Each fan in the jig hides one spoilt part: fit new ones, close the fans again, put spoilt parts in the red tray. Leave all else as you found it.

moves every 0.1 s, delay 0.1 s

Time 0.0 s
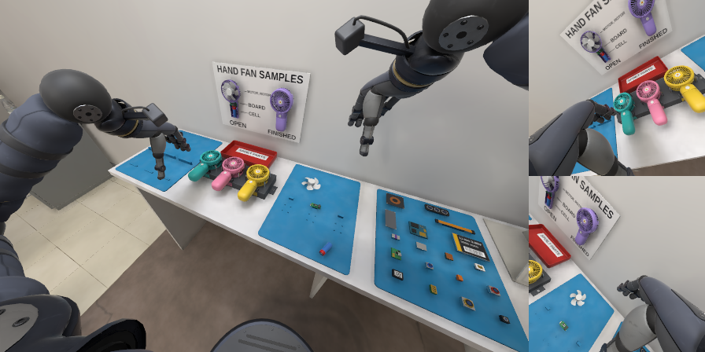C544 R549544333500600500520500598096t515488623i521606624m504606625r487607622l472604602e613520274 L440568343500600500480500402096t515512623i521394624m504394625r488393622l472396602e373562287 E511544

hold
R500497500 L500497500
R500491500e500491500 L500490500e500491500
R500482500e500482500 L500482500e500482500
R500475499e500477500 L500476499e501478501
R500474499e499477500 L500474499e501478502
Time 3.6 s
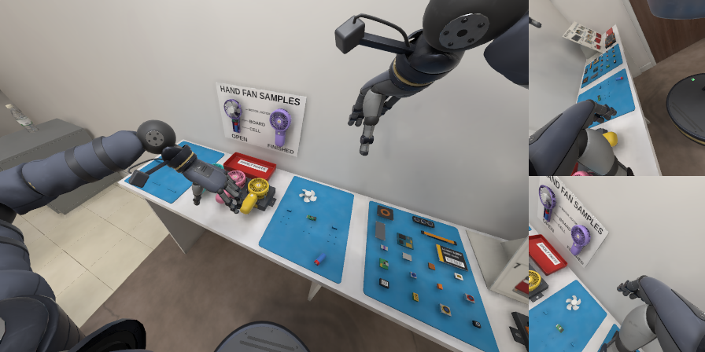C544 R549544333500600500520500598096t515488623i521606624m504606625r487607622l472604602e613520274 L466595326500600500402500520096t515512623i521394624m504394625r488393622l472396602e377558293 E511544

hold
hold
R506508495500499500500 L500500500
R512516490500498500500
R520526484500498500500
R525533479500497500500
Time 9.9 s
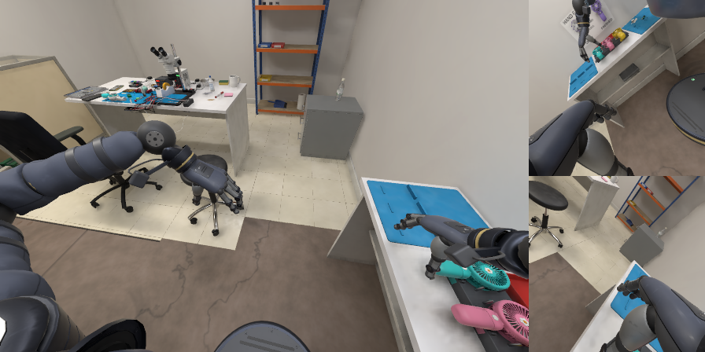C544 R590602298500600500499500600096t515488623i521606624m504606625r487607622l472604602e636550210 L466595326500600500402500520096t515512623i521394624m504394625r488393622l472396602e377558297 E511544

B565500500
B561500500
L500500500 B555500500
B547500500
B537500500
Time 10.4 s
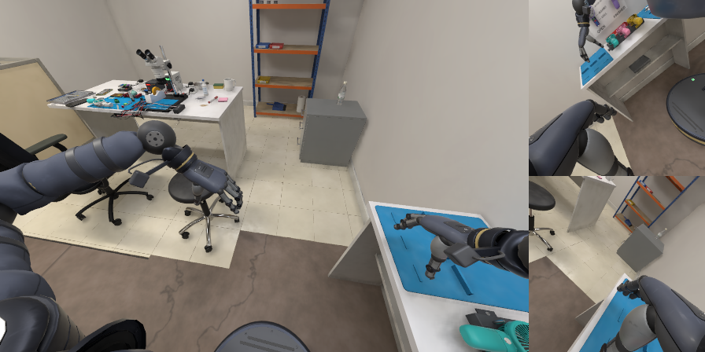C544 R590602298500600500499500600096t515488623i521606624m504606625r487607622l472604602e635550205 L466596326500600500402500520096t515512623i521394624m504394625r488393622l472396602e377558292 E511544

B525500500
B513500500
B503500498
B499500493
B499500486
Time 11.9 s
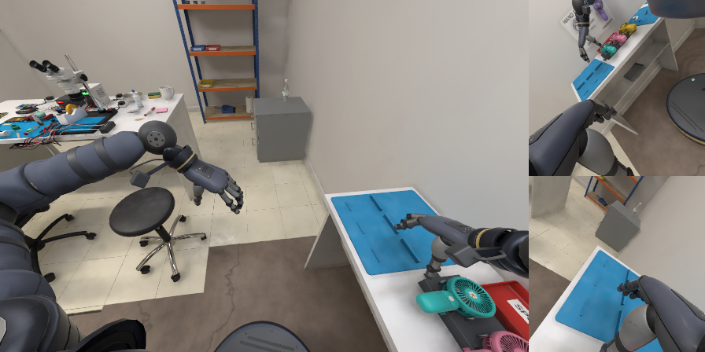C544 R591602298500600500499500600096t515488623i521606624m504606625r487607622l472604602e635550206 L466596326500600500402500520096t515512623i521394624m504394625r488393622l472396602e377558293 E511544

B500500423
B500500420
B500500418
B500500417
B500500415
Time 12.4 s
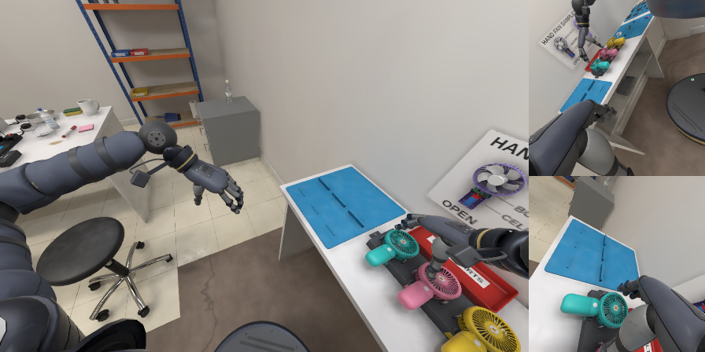C544 R591602298500600500499500600096t515488623i521606624m504606625r487607622l472604602e635550201 L466596326500600500402500521096t515512623i521394624m504394625r488393622l472396602e379558297 E511544

B500500414
B500500414
B500500416
B500500417
B500500419
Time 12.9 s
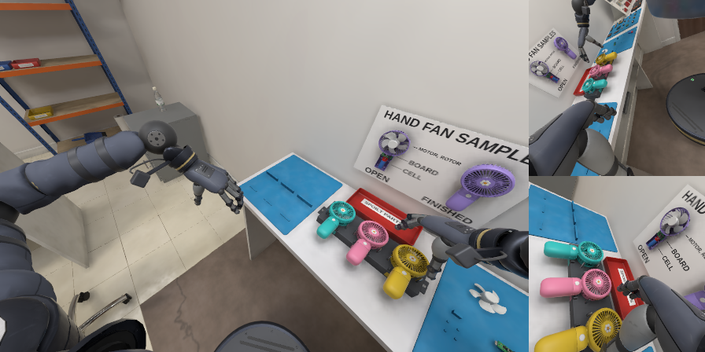C544 R591602298500600500499500600096t515488623i521606624m504606625r487607622l472604602e635550205 L466596326500600500402500521096t515512623i521394624m504394625r488393622l472396602e377558294 E511544

B500500422
B500500425
B500500429
B500500433
B500500438
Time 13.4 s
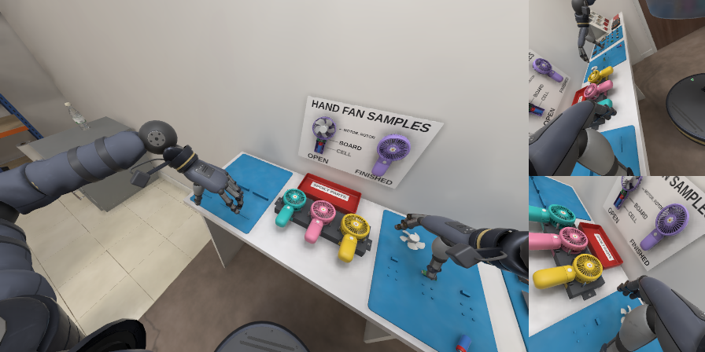C544 R591602298500600500499500600096t515488623i521606624m504606625r487607622l472604602e635550205 L466596326500600500402500521096t515512623i521394624m504394625r488393622l472396602e377558294 E511544

B500500444
B500500450
B500500455
R499500500 L499500500 B500500461
B500500468
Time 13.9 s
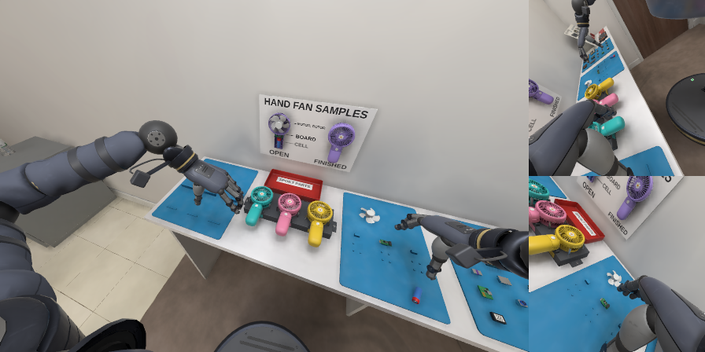C544 R591602298500600500499500600096t515488623i521606624m504606625r487607622l472604602e635550206 L466596326500600500402500521096t515512623i521394624m504394625r488393622l472396602e377558294 E511544

B500500476
R499500501 L499500500 B500500483
L499500500500499500500 B500500490
L499500500
hold
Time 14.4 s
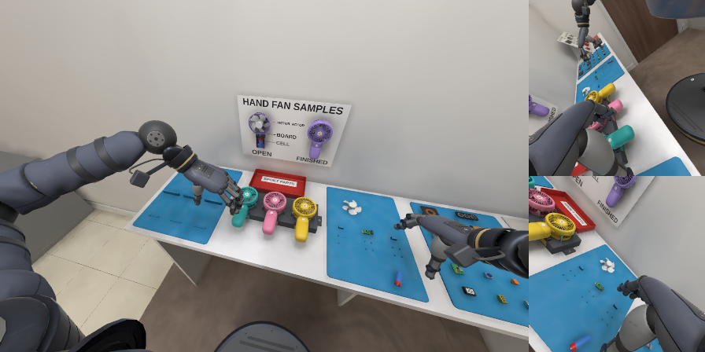C544 R590602298500600500499500600096t515488623i521606624m504606625r487607622l472604602e635550206 L466596326500600500402500520096t515512623i521394624m504394625r488393622l472396602e377558293 E511544

hold
hold
E489509
E468528
E449544
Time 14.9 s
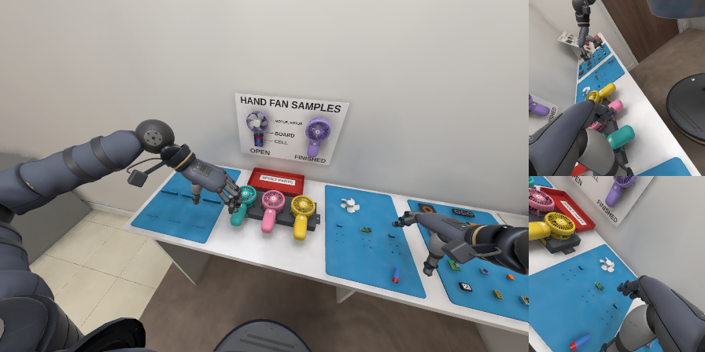C545 R589602300500600500497500600096t515488623i521606624m504606625r487607622l472604602e636550209 L464595326500600500402500518096t515512623i521394624m504394625r488393622l472396602e375558291 E510545

E447546
E463532
hold
hold
hold
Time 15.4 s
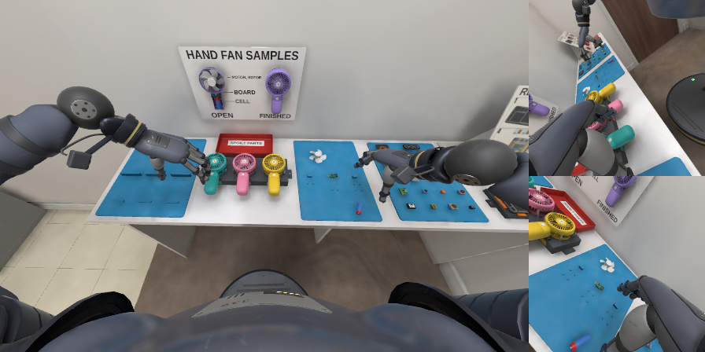C556 R573598320500600500477500597096t515488623i521606624m504606625r487607622l472604602e637546241 L445592320500600500400500497096t515512623i521394624m504394625r488393622l472396602e366554268 E498555

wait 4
Lr500504501
Li501500500m501500500r500524499l501512505
Li502500500m502500500r501558481l504543504
Li502500500r502560455l507563481
Lr503538450l506550456
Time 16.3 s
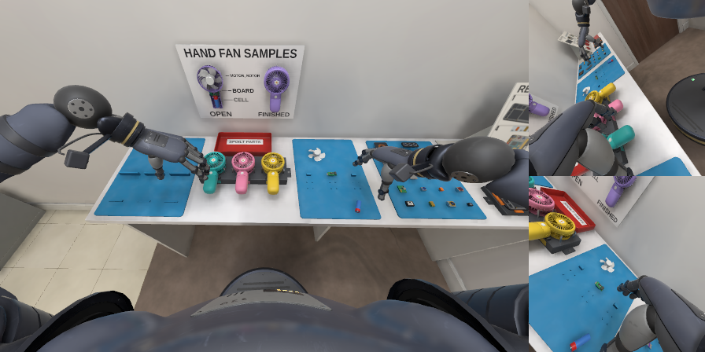C556 R573598320500600500477500597096t515488623i521606624m504606625r487607622l472604602e637546241 L445592320500600500400500497096t515512623i522395624m505394625r487422620l473412608e366554267 E498555

Lr501511466l503523457
Lr501501488l500502475
Ll500500494
L501500500t500495501i501509501m500506500r500500496l500499496
L503502501t500488501i501515501m500512500
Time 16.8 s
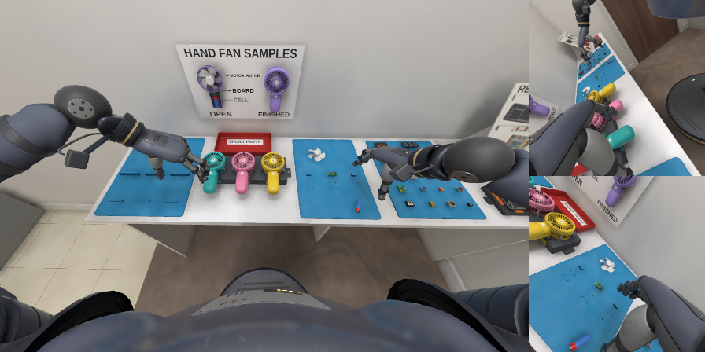C556 R573598320500600500477500597096t515488623i521606624m504606625r487607622l472604602e637546241 L445592320500600500400500497096t515512623i523394624m506394625r490460570l478462562e366554267 E498555

L504504503500501500500i500514500m500512500
L506506504t500487500i500511500m500512500
L508508504500501500500t500487500i500512500m500512500
L510510505500501500500t500486500i500506500m500512500
L511512507500502500500t500494500i500505500m500510500
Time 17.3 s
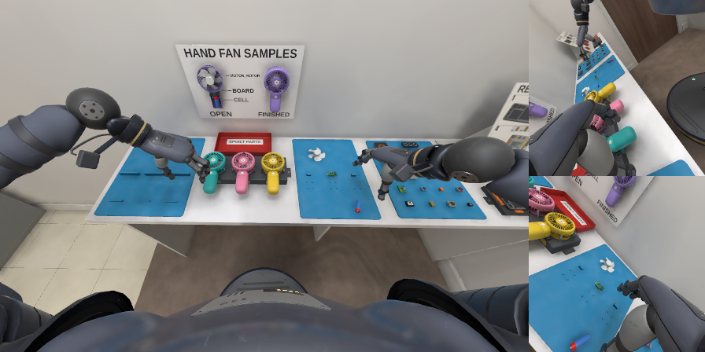C556 R573598320500600500477500597096t515488623i521606624m504606625r487607622l472604602e637546241 L448594321500600500400500498067t515495624i524415625m506411625r490460566l478461559e367556270 E498555

L513513508500502500500t500496500i500504500m500505500
L514514508500502500500t499500500i500501500m500501500
L513516507t501483498i499508499m500507498r500499498l501500499
L510517506501501500500t500497500i500501500m500502500r500499500l501500500
L507516504t501483497i499509499m500509498r500499499l501500499
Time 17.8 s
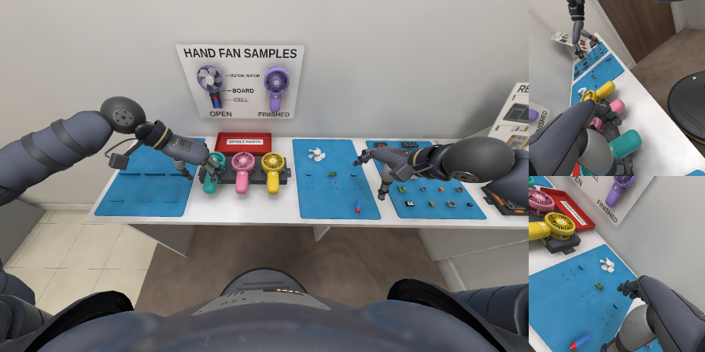C556 R573598320500600500477500597096t515488623i521606624m504606625r487607622l472604602e637546241 L455603325500600499400500502042t515480624i523423625m506423624r490460565l479461559e372561278 E498555

L503515502500501500500t499506501i500498501m500498501r500500501l500500501
L501514500
L500512500
L500511500t500504500
L500510500
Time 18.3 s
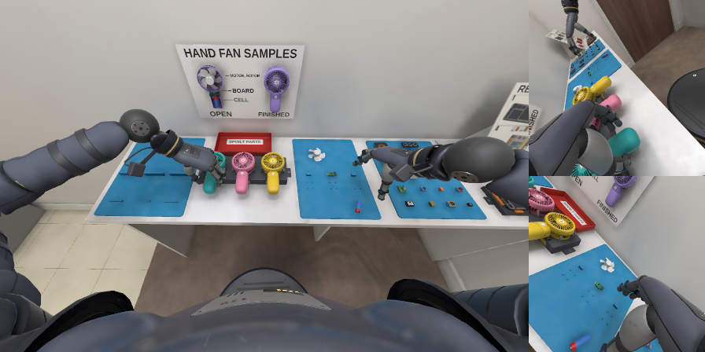C556 R573598320500600500477500597096t515488623i521606624m504606625r487607622l472604602e637546241 L456610326500600500400500503046t515483624i523423626m506423625r490460566l479461560e373563279 E498555

L500508500
L500505500
hold
hold
L500500500t500498500i500503499m500502500
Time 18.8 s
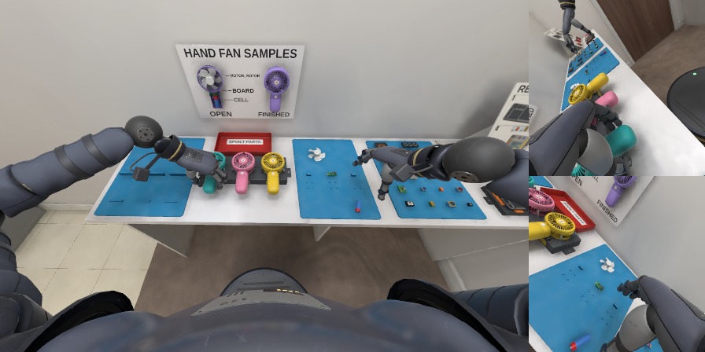C556 R573598320500600500477500597096t515488623i521606624m504606625r487607622l472604602e637546241 L456613326500600500400500503047t515485624i523422626m506422625r490460566l479461560e373565279 E498555

Lt500494500i500506499m500505500
hold
Lt500495500i500504500m500505500
Lt500496500i500503500m500505500
Li500504500m500505500
Lt500498500i500501500m500501500
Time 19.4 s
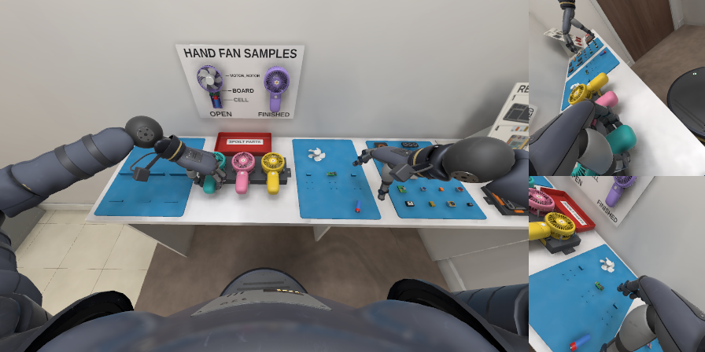C556 R573598320500600500477500597096t515488623i521606624m504606625r487607622l472604602e637546241 L456614326500600500400500503035t515479624i523429625m506429626r490460566l479461560e373565279 E498555

Lt502482496i499508499m500508497r500500498l500500498
Lt504467489i499515496m500515494r500500497
Lt505460483i498519494m500519492l501500497
Lt504461484i498519494r500500497
Lt504460483i498521493m499521491r500500497l501499497
hold
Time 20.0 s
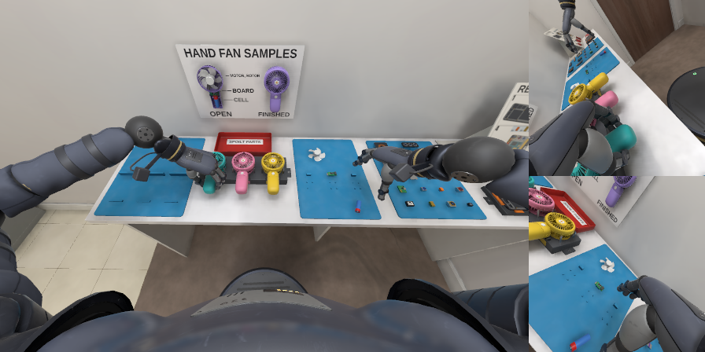C556 R573598320500600500477500597096t515488623i521606624m504606625r487607622l472604602e637546241 L456614326500600500400500503031t515476624i524430625m507430625r490460562l479461556e373565279 E498555

Lr500500497l500500498
Ll500500498
Lr500499497
L500500495l500499498
L500500490
L500500483r500499498l500499498
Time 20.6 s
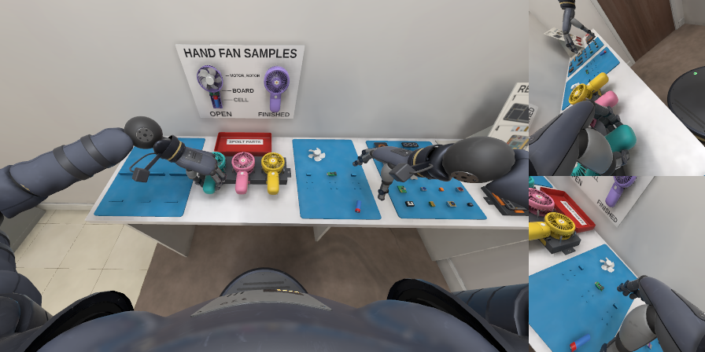C556 R573598320500600500477500597096t515488623i521606624m504606625r487607622l472604602e637546241 L456614326500600500400500502031t514476624i524430625m506430625r490459558l479460552e373565278 E498555

L500499479
L495500475
L489502472t506460482r499499499l500499500e486490475
L478507479
L468512491
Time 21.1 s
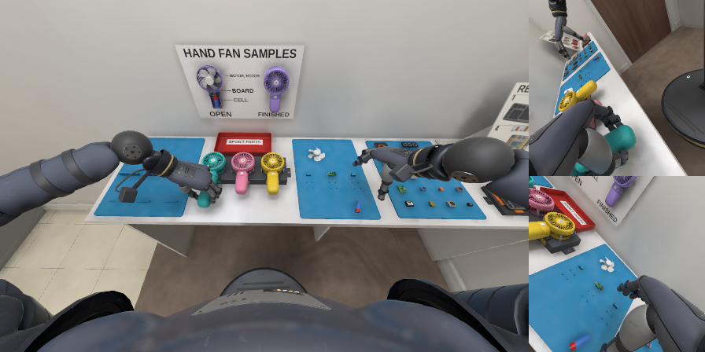C556 R573599320500600500477500597096t515488623i521606624m504606625r487607622l472604602e637546241 L451615313499600500400499503031t514475624i525430625m507429625r490458556l478458551e366561267 E498555

L472516499
L486516501
L496511501500500500500
R501500500 L500505500t507460483m498522491r500499500
hold
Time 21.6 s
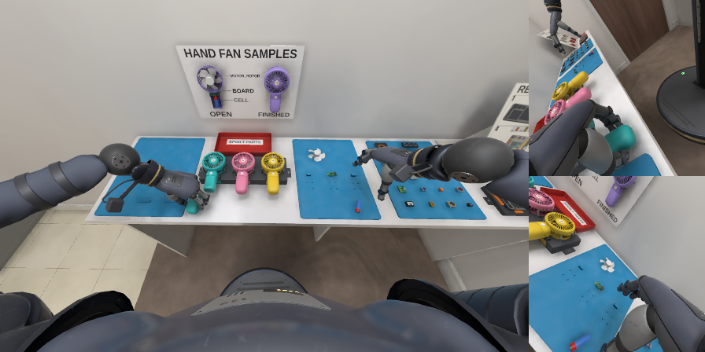C556 R573599320500600500477500597096t515488623i521606624m504606625r487607622l472604602e637546241 L444621313500600500400500503031t514476624i525430625m507429625r490458556l478458551e365561262 E498555

hold
R500500500 Lt506463485i497519494m499520492
Lt502482495i499509498m500509497
Lt499500500i501500500m500499500
L500500500t499502500i501498500m500498500
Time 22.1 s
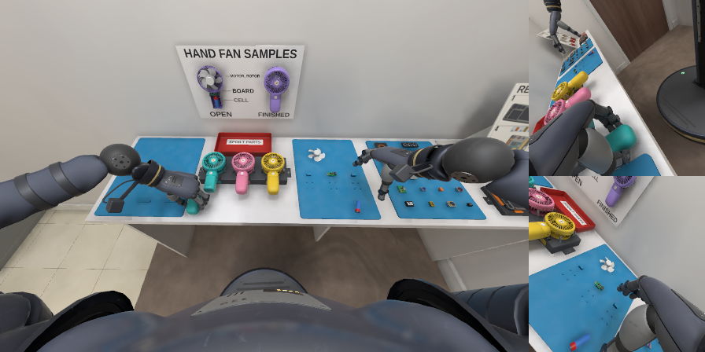C556 R573599320500600500477500597096t515488623i521606624m504606625r487607622l472604602e637546241 L444621313500600500400500503032t515477624i524430625m506430625r490457556l478458551e365561262 E498555

L500498500t499502500i500497500m500497500
L500494500t500503500i500496500m500496500
L500488500t500510499i500491500m500491500r500501502l500501501
L500482500t500516500i500484500m500484500r500502506l501502505
L501472502t500521500i499478500m500478500r500501504l500501503
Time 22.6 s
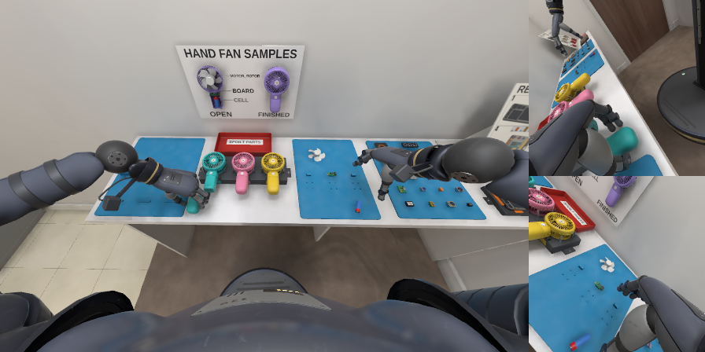C556 R573599320500600500477500597096t515488623i521606624m504606625r487607622l472604602e637546241 L444617313500600500400500503054t515487624i525419625m506419625r490458558l478459553e364560261 E498555

L502466506t500518500i499482500m500482500r500503504l501501505
L507471520i499491500m500490500r500502504l500500503
L512481534l500500502e513502534
L515490542t500501500l500500502
L516495544r500499502
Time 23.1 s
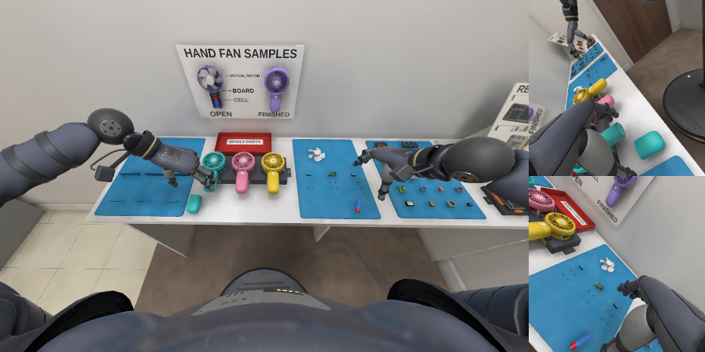C556 R573598320500600500477500597096t515488623i521606624m504606625r487607622l472604602e637546241 L449603325500600500400500503089t515505624i524402626m506401626r490461564l478460558e369559274 E498555

L516496544
L515497543l501501501
L514504538
L511511531
L506515518
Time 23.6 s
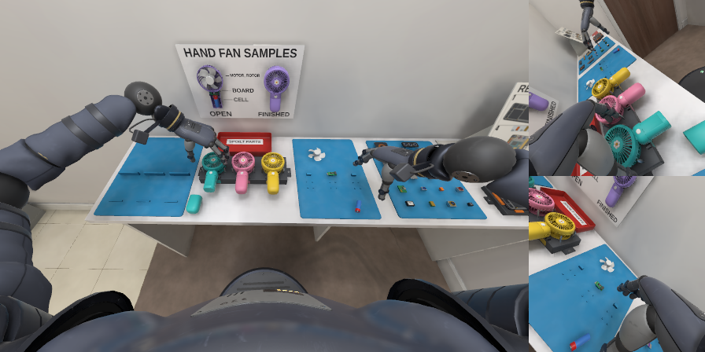C556 R573598320500600500477500597096t515488623i521606624m504606625r487607622l472604602e637546241 L456605346500600499400500503088t515505624i524402626m506401626r490460566l479461559e382563291 E498555

L501515506
L500509500
L500503499
hold
hold
Lt500495501i500503500m500503500
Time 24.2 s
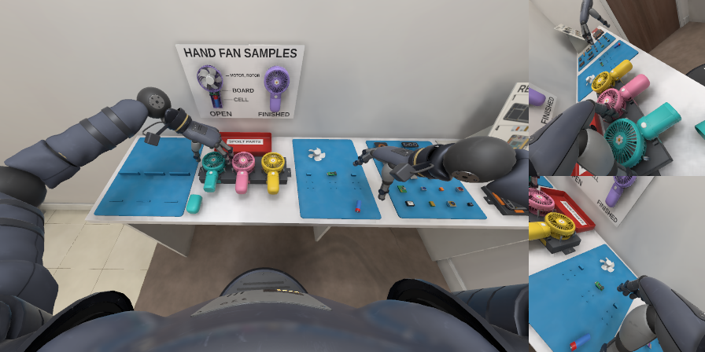C556 R573598320500600500477500597096t515488623i521606624m504606625r487607622l472604602e637546241 L457609348500600500400500503088t515505624i524402626m506401626r490460566l479461559e383565292 E498555

Lt500494501i500504500m500504500
Lt500495500i500504500m500504500
Li500504500m500504500
Lt500498500i500504500m500504500
Lt500502500i500504500m500504500
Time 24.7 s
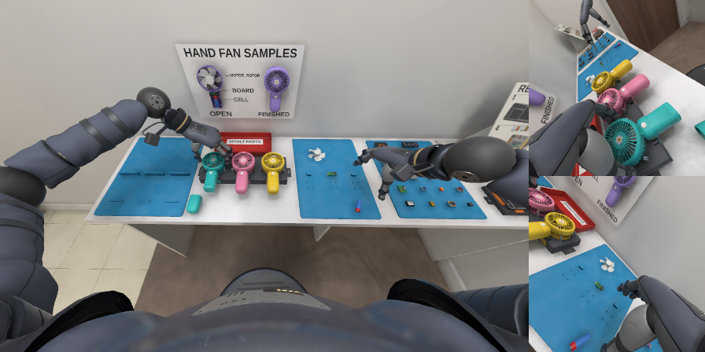C556 R573598320500600500477500597096t515488623i521606624m504606625r487607622l472604602e637546241 L457609348500600500400500503078t515500624i523408626m506407626r490460566l479461559e383565292 E498555

Li500504500m500505500
Li500499500m500505500
Lm500501500
Lt501487501i500506500m500505499r500500499l500500499
Lt501472500i499514500m500512498r500500497l500500497
L499500499t502462496i499519499m500518496
L499500499t502464496m500518497r500500497l501499497
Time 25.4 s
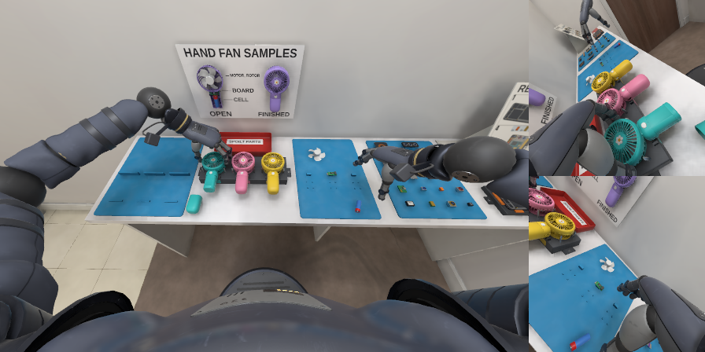C556 R573598320500600500477500597096t515488623i521606624m504606625r487607622l472604602e637546241 L457609348500600500400500503072t515498625i524411626m506411625r490460565l479461558e383565292 E498555

Lt503464496i499519499m500519497r500500497l501499498
L500500500l501499498
Lr500500497l500500498
Ll500500498
Lr500499497l500500498
R498499500500497500500 L500498499
R496499500500494500500 L500496499r500499498l500499498
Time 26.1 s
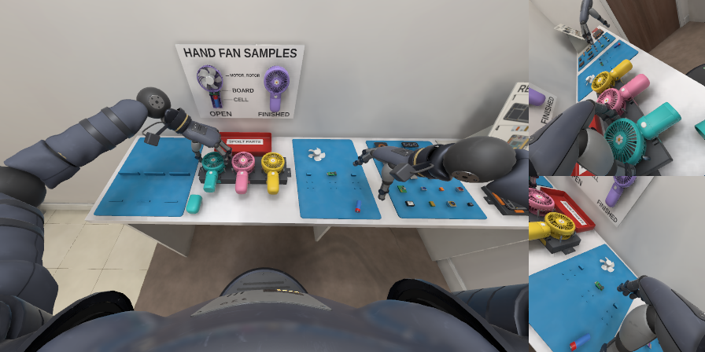C556 R573598320500600500477500597096t515488623i521606624m504606625r487607622l472604602e637546241 L457609348500600500400500503070t514497625i524411626m506411625r490460559l479460553e383565292 E498555

R493498501500490500500 L500495500
R490498501500486500500 L500493500
R488497501500484500500 L500490499r500499499l500499499e498492500
R488497501501484500500 L499487499
R489498501501483500500 L494483499
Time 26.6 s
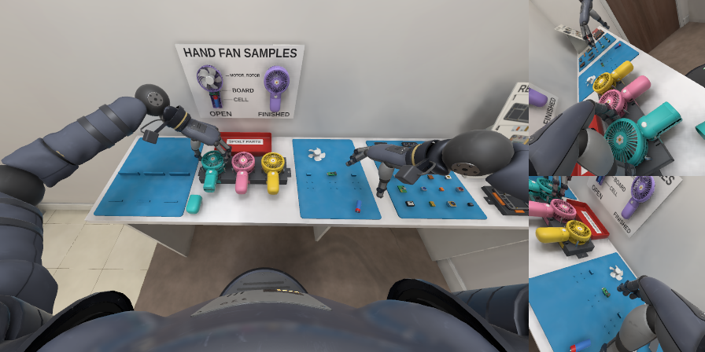C556 R569597321500600500457501590096t515488623i521606624m504606625r487607622l472604602e637546244 L457607348500600500400500503070t515496625i524411626m506412625r490459557l478459551e383563292 E498555

R488498501500483501500 L486478498i498519499r499498499
R488497502500483500500 L469484496
R488497501500483500500 L453494494
R488497501500484500500 L445500492
R490498501500486500500 L444501492
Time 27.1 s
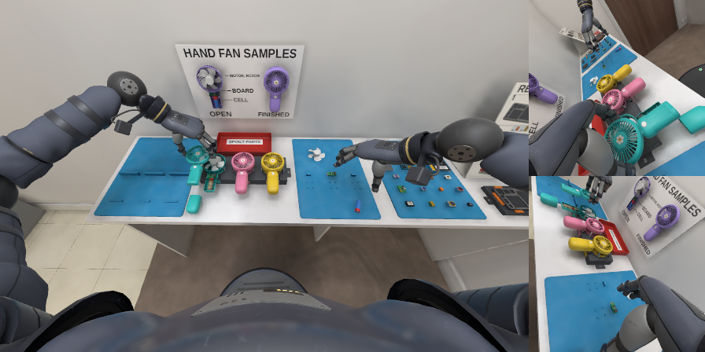C556 R562596322500600500429500571096t515488623i521606624m504606625r487607622l472604602e636547251 L441599346500600500400500503070t515497625i524411626m506412625r490457556l478458551e374560283 E498555

R493499501500489500500 L445501492e483492474
R496499501500493500500 L445501493
R498499500 L445502493
L448507493
L460519494
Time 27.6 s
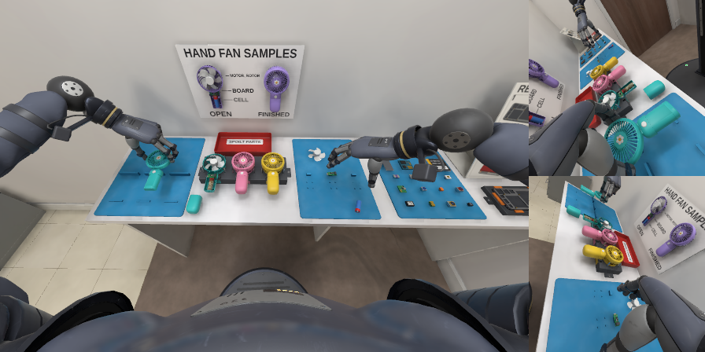C556 R559595322500600500420500560096t515488623i521606624m504606625r487607622l472604602e636547254 L414600343500600500400500503070t515497625i524411626m506412625r490457556l478458551e368557272 E498555

L474533496
L487537498
L496533500
R500500500 L500523500
L501514500
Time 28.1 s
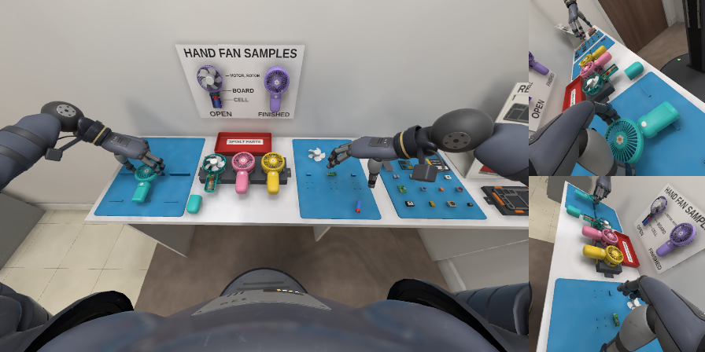C556 R559595322500600500420500560096t515488623i521606624m504606625r487607622l472604602e636547254 L402615341500600500400500503070t515497625i524411626m506412625r490457556l478458551e367561268 E498555

L501506500
L501502500
hold
hold
L500501500t501482500i499510500m500510499
Lt501500500i500500501m500501500
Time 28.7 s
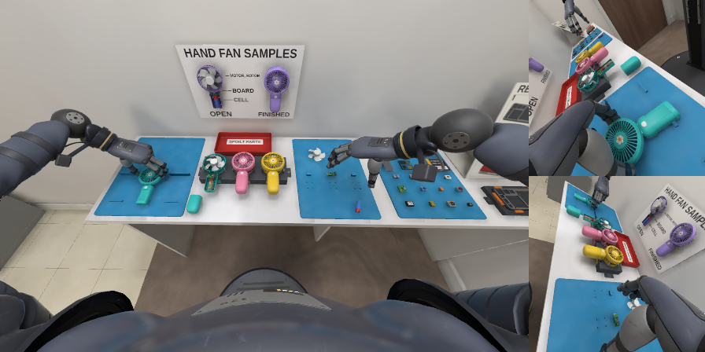C556 R559595322500600500420500560096t515488623i521606624m504606625r487607622l472604602e636547254 L402619341500600500400500503071t515497625i524411626m506412625r490457556l478458551e367562268 E498555

Lt500501500i500498500m500499500
L500499500t500502500i500497500m500497500
L500493500t500503501i500496500m500496500
L500487500t500505500i500493500m500491500r500501502l500501501e498491499
L500484500m500493500r501504503l501503503e498491499
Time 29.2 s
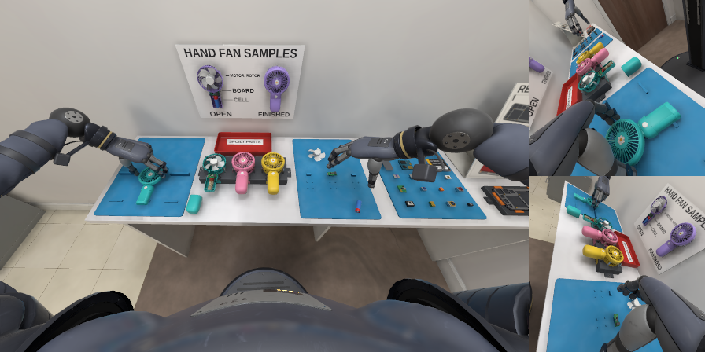C556 R559595322500600500420500560096t515488623i521606624m504606625r487607622l472604602e636547254 L402617341500600500400500503080t515502625i524407626m506408626r490457556l478458551e367562268 E498555

L500486500t500502499r500501505l500501504
L499492500r500501504l501502504
L499497500r500500507l501501506
Lr500501505
Lr500500504
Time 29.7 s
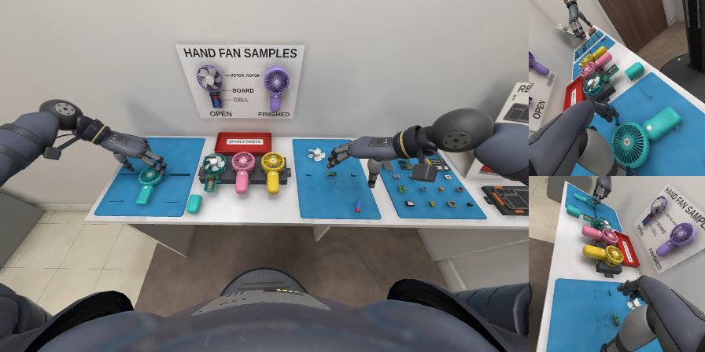C556 R559595322500600500420500560096t515488623i521606624m504606625r487607622l472604602e636547254 L402612341500600500400500503088t515504625i524402626m506402626r490460563l479461557e367559268 E498555

hold
Ri499500500m500493500r500499500
Ri497500500m500467494r500480501l501492504
Ri495500500m501444473r501448487l503463506
Ri495500500m502449457r502437457l507439486
Rm501472460r502458447l506446460
